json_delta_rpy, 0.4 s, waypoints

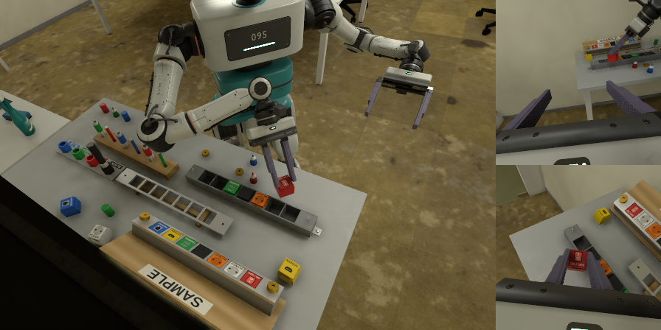R 498 -58 108, 64 2 -77, 4 -100 0, 39. L 423 319 148, 64 -70 -32, -74 -67 -1, 128. Base. Camera 949 -246 771, -63 12 -77, 30 95 -9

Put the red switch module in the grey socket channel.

{"right": {"position": {"x": 45.3, "y": -7.6, "z": 0.4}, "rotation": {"roll": -0.3, "pitch": -0.2, "yaw": -37.0}, "grip": 0.23}, "left": {"position": {"x": 0.0, "y": 0.2, "z": -0.5}}}
